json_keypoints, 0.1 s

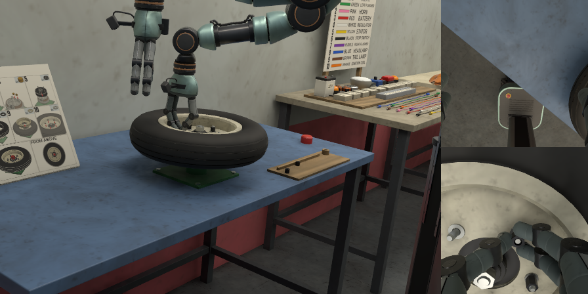R 572 -256 139, 0 0 -100, 83 -56 0, 1, tips 0 -10 145, 12 7 146, -12 9 146. L 638 91 314, 0 0 -100, 0 -100 0, 126, tips 0 75 145, 12 -74 147, -12 -74 147. Base. Camera 506 1303 528, -3 -96 -27, -100 1 9
{"right": {"points": [572.1, -256.3, 258.5, 563.2, -250.1, 138.6, 580.3, -261.6, 138.5], "thumb": [0.0, -9.7, 145.2], "index": [11.5, 7.1, 146.1], "middle": [-11.5, 8.8, 145.7]}, "left": {"points": [637.9, 90.4, 434.4, 637.7, 17.5, 314.3, 637.5, 163.6, 314.5], "thumb": [0.0, 75.1, 145.4], "index": [11.5, -74.1, 146.5], "middle": [-11.5, -74.1, 146.5]}, "base": [0.0, 0.0, 0.000]}

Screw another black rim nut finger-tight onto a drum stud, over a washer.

{"right": {"points": [573.3, -255.4, 258.4, 568.5, -245.7, 138.4, 577.6, -263.8, 138.3], "thumb": [0.0, -1.6, 141.0], "index": [11.5, 2.7, 144.3], "middle": [-11.5, 1.2, 142.6]}, "left": {"points": [638.1, 90.3, 434.2, 637.9, 17.3, 314.2, 637.7, 163.4, 314.2]}, "base": [0.0, 0.1, 0.000]}
